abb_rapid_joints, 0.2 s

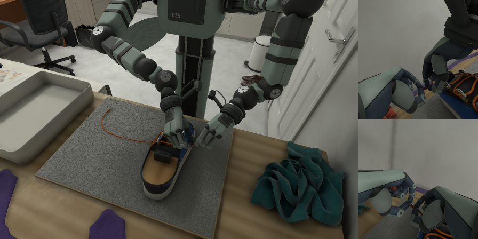R joints 67 8 96 80 13 42 -53, 592 162 128, 21 64 -74, 97 -4 24, 0, tips 15 30 91, 16 45 92, 6 37 62, -8 34 55. L joints 113 25 -1 102 -58 36 -50, 593 178 137, 49 -45 -75, -80 9 -59, 0, tips 15 -31 91, 16 -42 92, 5 -37 57, -8 -35 51. Torso joints 742. Base. Camera 939 224 582, -68 -19 -71, -30 95 3
T_ROB_R: MoveAbsJ [67.2,8.2,95.9,79.9,13.4,42.0,-53.3], vmax, fine, tool0;
T_ROB_R: g_MoveTo 0.0;
T_ROB_R: Set_thumb [14.7,29.9,91.3];
T_ROB_R: Set_index [16.0,44.5,92.4];
T_ROB_R: Set_middle [5.7,36.6,61.9];
T_ROB_R: Set_ring [-8.2,33.8,55.2];
T_ROB_L: MoveAbsJ [112.7,24.7,-1.3,102.1,-57.9,35.9,-49.7], vmax, fine, tool0;
T_ROB_L: g_MoveTo 0.0;
T_ROB_L: Set_thumb [14.7,-30.8,90.6];
T_ROB_L: Set_index [16.4,-42.4,91.7];
T_ROB_L: Set_middle [5.4,-36.6,57.1];
T_ROB_L: Set_ring [-8.1,-34.9,50.6];
Set_torso [742.3];
Set_base [0.0,0.0,0.0];

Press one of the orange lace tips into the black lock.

T_ROB_R: MoveAbsJ [67.2,8.2,95.8,80.0,13.3,42.0,-53.3], vmax, fine, tool0;
T_ROB_R: Set_thumb [14.8,30.2,89.6];
T_ROB_R: Set_index [16.0,42.6,90.4];
T_ROB_R: Set_middle [5.7,36.6,59.9];
T_ROB_R: Set_ring [-8.2,33.8,53.6];
T_ROB_L: Set_thumb [15.4,-34.0,89.0];
T_ROB_L: Set_index [16.8,-39.6,90.0];
T_ROB_L: Set_middle [5.4,-36.6,57.6];
T_ROB_L: Set_ring [-8.1,-34.9,50.5];
Set_base [0.1,0.0,0.0];
